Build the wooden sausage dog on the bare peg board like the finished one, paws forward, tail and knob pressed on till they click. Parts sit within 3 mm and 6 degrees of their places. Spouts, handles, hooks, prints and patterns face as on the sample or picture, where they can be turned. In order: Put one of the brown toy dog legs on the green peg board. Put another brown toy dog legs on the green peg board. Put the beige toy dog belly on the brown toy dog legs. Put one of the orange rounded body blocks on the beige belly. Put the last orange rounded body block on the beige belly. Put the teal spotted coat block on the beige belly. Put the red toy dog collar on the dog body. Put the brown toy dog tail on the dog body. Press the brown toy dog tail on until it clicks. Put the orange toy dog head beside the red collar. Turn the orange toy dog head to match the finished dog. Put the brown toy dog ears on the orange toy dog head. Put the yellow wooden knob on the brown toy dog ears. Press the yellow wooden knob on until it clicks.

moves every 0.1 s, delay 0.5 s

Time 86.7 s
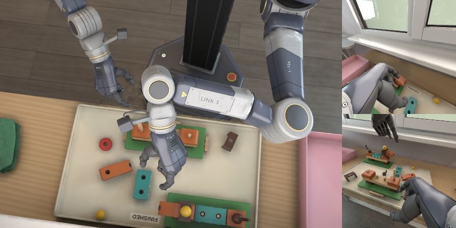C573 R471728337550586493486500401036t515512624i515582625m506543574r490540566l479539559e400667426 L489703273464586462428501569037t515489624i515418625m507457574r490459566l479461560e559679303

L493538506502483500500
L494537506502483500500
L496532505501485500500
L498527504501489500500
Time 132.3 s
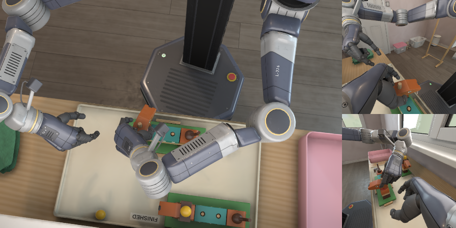C573 R446716309545581539565500424031t515515625i515578626m507544574r490540566l479539560e406689383 L480725312524582552591500459030t515485624i515422626m506457574r490460566l479461560e561687303

Lt500501500i500502499
Lt501493499i501509498m500500499r500500499l500500499
L501499500500499500500t501484496i502517495m501500497r500500497l500500497
L501499500500495500500t502478494i503521494l501500497
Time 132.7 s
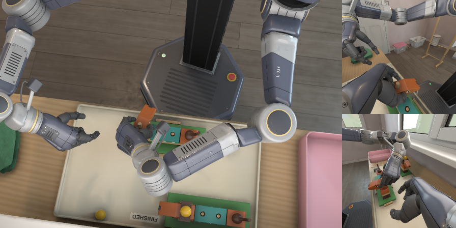C573 R445716309545581539565500424031t515515625i515578626m507544574r490540566l479539560e406689383 L480726313524582552591500459021t515479624i515428626m506457574r490460566l479461560e561687303

L502498501500491501500m500500497r500500497e515500498
L502498501500487501500t501478494i502521493m500500497r500500497l501499497
L502499500500483500500m500500497
L502499501500482500500t502479494m500500497r500500497l500500498
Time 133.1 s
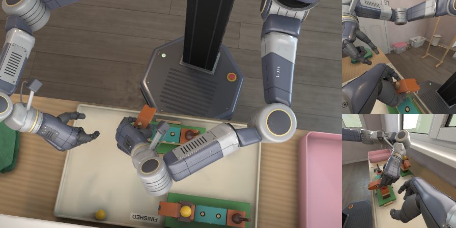C573 R445716309545581539565500424031t515515625i515578626m507544574r490540566l479539560e406689383 L480726313524582553591500459018t515478624i516432625m506457573r490460565l479461559e561687303

L502499501500481500500i504521494m500500497r500500497l500500498e527501501
L502499500500481500500
L502499500500482500500m500500497r500499498l500499498
R501500501 L501500501500482500500
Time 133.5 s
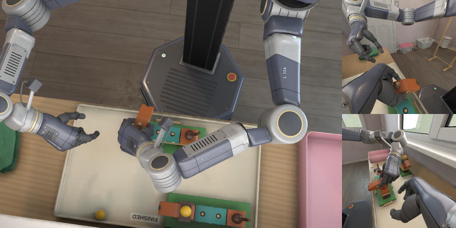C573 R445716309545581539565500424031t515515625i515578626m507544574r490540566l479539560e406689383 L480726313513582556597500478017t515477624i515432625m507457569r490460561l479460555e571688303

L501500501500481500500e520494502
L501499501500481500500m500499499r499499499l500499499
L502499501500482500500
L502499501499482500500
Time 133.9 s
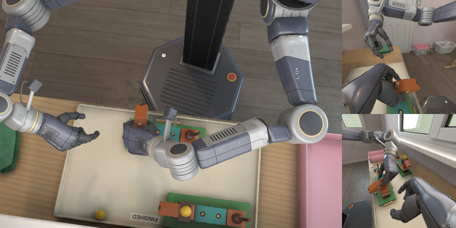C573 R446716309545581539565500424031t515515625i515578626m507544574r490540566l479539560e406689383 L479726313497582557600500506017t515476624i516431625m507457566r490460558l479460553e582689303

L501500501499482500500m500499499r500499499l500499499e513479501
L501500501500481500500
L501499501500481500500
L501499501500481500500
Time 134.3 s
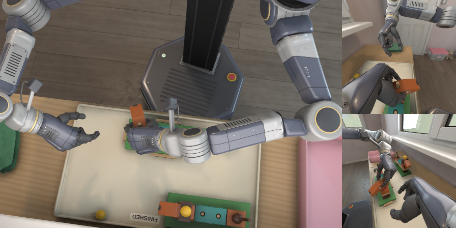C573 R446716309545581539565500424031t515515625i515578626m507544574r490540566l479539560e406689383 L479726313481582554594500534017t515476624i516431626m507456564r490459557l478459552e591685304

L501499501501481500500
L501500502501482500500
L501500502500482500500
L501499501500481500500
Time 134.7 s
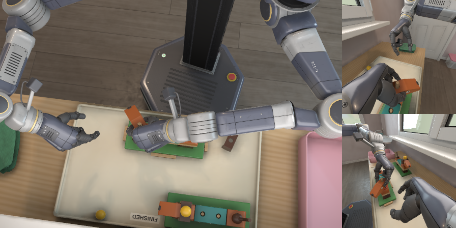C573 R446716309545581539565500424031t515515625i515578626m507544574r490540566l479539560e406689383 L479726313467582546581500559018t515476624i516431626m507455563r490458556l478458551e595673305

L501499501500480500500
Re501501498 L501499501500480500500e490520497
L501499501500481501500
L501499501500481501500t504481495r500499499
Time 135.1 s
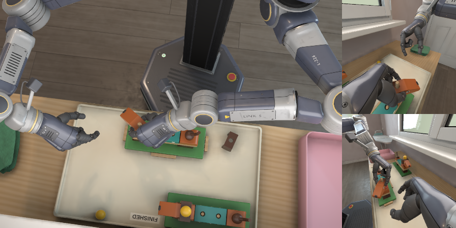C573 R445716309545581539565500424031t515515625i515578626m507544574r490540566l479539560e406689383 L478726313456582536562500578018t515476624i516431626m507455563r490458556l478458551e594668305

L501500501500482500500e479508496
L501500501500485500500
L501499501500489500500
L501499501500494500500
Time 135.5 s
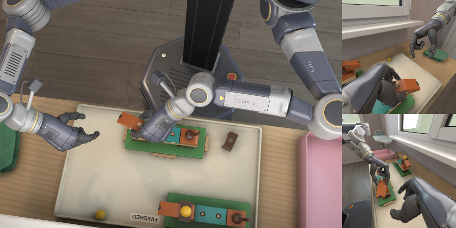C573 R445716309545581539565500424031t515515625i515578626m507544574r490540566l479539560e406689383 L478726312447582521537500593018t515476624i516431626m507455563r490458556l478458551e590677303

hold
hold
L501500501499500501500
L502500501t501485496i501517495
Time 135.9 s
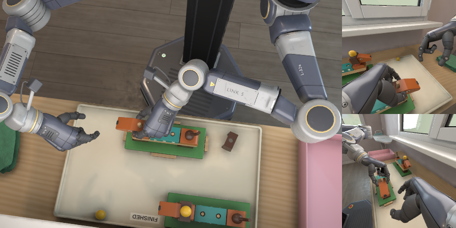C573 R445716309545581539565500424031t515515625i515578626m507544574r490540566l479539560e406689383 L478726312443582509515500599018t516476624i516431626m507455563r490457556l478458551e582680302

L502500501499500501500t500495499i500506499
Lt500501500i500499500
Lt500502500i501498500
Lt500503500i501497500
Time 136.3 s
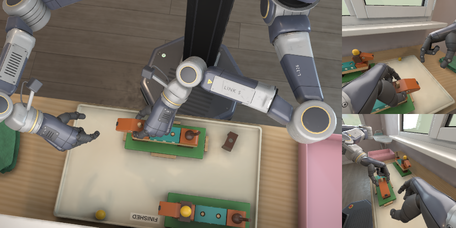C573 R446716309545581539565500424031t515515625i515578626m507544574r490540566l479539560e406689383 L478726312442581507513501599018t516476624i516431626m507455563r490457556l478458551e582681302

Lt500504500i500496500
Lt500506500i500493500m500501505r500502504l500502504
Li499495499m500501506r500501503l500501503
Lt499503500m500500506r500502507l501502506
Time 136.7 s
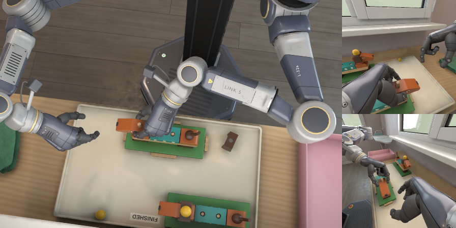C573 R445716309545581539565500424031t515515625i515578626m507544574r490540566l479539560e406689383 L478726312442581506513502599021t516478624i516429626m507455563r490457556l478458551e582682302

Li499499500m500500506r500501504
Lm500500505l500500503
Lm500501504r500500502l500500502
Lr500500502l500500502
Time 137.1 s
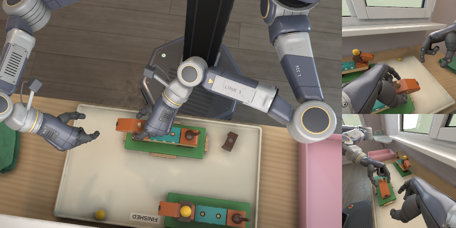C573 R446716309545581539565500424031t515515625i515578626m507544574r490540566l479539560e406689383 L478726312442581506513502599029t516483624i516422626m507456567r490459558l478459553e582682302

Lr500500502
Lr500500502
R502499501500502500500t500497500i500504500 L502498500r500500502
R506496501499506500500t500492500i500509500 L507490500l501501501
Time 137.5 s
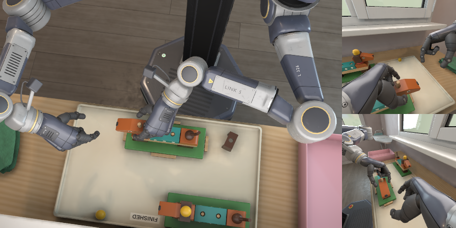C573 R446716309545581539565500424031t515515625i515578626m507544574r490540566l479539560e406689383 L478726312442581506513502599030t515484624i515421626m507457574r490460564l478460558e582682302

R511494501499510501500e494498514 L515482498
R517492502499514501500 L526481491e532486506
R522490502499517501500 L536484483e547485512
R530488502500518501500 L541489478e556487518
R536487502500518501500 L542493475501500500500e556491524
R542486502499518501500e498493506 L543495473e553491530
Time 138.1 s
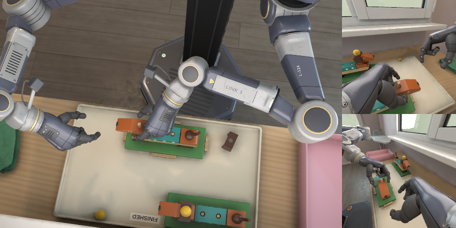C573 R447715309547581535561500420038t515510625i515584626m507544574r490540566l479539560e404689386 L480723311442581506513502599030t515484624i515421626m507457574r490460566l479461559e586679303

R547487502499517501500e497483501 L543497473e548490533
R550489502499516500500e498472492 L542498473e542489533
R551490501500516500500 L542498473501500500500e536487534
R551492501500515500500 L541499473e529486532
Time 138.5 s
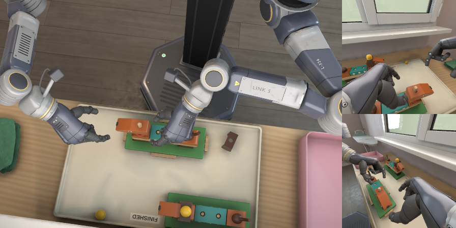C573 R458711309553582523539500408043t515507625i515587626m507544574r490540566l479539560e402687394 L495717303442581506513502599030t515484624i515421626m507457574r490460566l479461560e608674310

R551494501500513500500 L538499474e521486527
R551495501500513500500e519470460 L531499479e514489520
R551497501500513500500e525478454 L523499485e509493514
R551500501500512500500e532484451 L512499493e505496507
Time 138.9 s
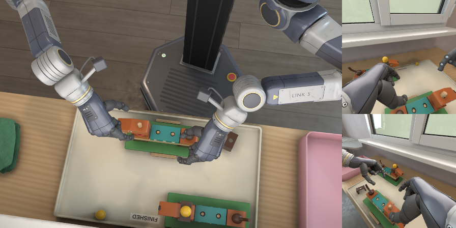C573 R479706308555583508515500401043t515507625i515587626m507544574r490540566l479539560e401676392 L514716291442581507513501599030t515484624i515421626m507457574r490460566l479461560e627669325

R550502501500511500500e539488450
R550506501500511500500e546494450 L500500501
R548512501500511500500e551500453
R546519501499511500500e553507458
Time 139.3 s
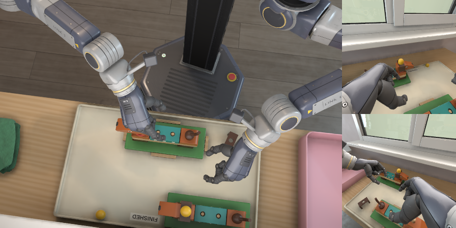C573 R501704308555584497495500400043t515507625i515587626m507544574r490540566l479539560e409662375 L529716280442581508513500599030t515484624i515421626m507457574r490460566l479461560e634664335

R542527501500510500500e553513465
R534535502500509500500e550520473
R527540502500509500500e543523480
R518544502500509500500e535526486
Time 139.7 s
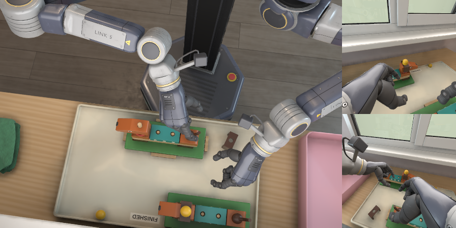C573 R524706308553584489479500402043t515507625i515587626m507544574r490540566l479539560e428659353 L531716279442581508513500599030t515484624i515421626m507457574r490460566l479461560e635663335

R511543502500508501500e527528490
R506536502500506501500e519523495
R502528502500504500500e512518498
R500515501e503508499
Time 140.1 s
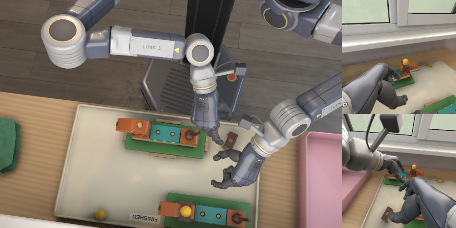C573 R541719307550584481465500406043t515507625i515587626m507544574r490540566l479539560e450667340 L531716279442581508513500599030t515484624i515421626m507457574r490460566l479461560e635663335

Re501502500
hold
hold
hold
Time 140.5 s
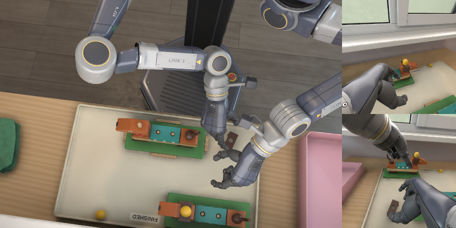C573 R545737307547585476455500411043t515507625i515587626m507544574r490540566l479539560e459677338 L531716279442581508513500599030t515484624i515421626m507457574r490460566l479461560e634663335

hold
R499499501 L498500502
R498499502 L497500502
hold
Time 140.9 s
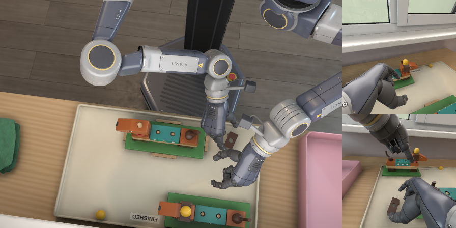C573 R545739307547585475454500411043t515507625i515587626m507544574r490540566l479539560e459677337 L531716279442581508513500599030t515484624i515421626m507457574r490460566l479461560e635663335

hold
hold
R501507501
R503515501
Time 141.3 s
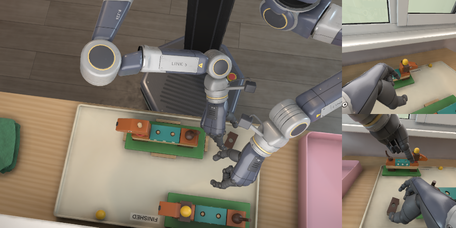C573 R545739307547585476454500411043t515507625i515587626m507544574r490540566l479539560e459677338 L531716279442581508513500599030t515484624i515421626m507457574r490460566l479461560e634663335

R504519500
R504518500e507511500
R503514500e506507500
R502510500t500504500i500498500e504505500
R502506500t500505500i500497500e503504500
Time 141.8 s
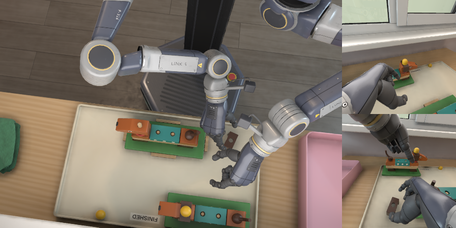C573 R545742307547585476454500411043t515507625i515587626m507544574r490540566l479539560e460680338 L530716279442581508513500599030t515484624i515421626m507457574r490460566l479461560e634663335

R501503501t500505500e502502500
Rt500504500i500497500
Rt500503500i500497500
Rt500503500i500497500
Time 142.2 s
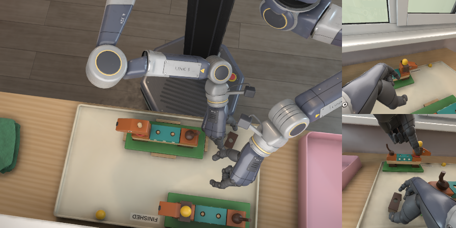C573 R547749307547585476454500411043t515507625i515587626m507544574r490540566l479539560e462683337 L530716279442581508513500599030t515484624i515421626m507457574r490460566l479461560e634663335

Rt500503500i500496500
Rt500503500i500495500
R499497501t500504500
R498487502i500496499l500500499
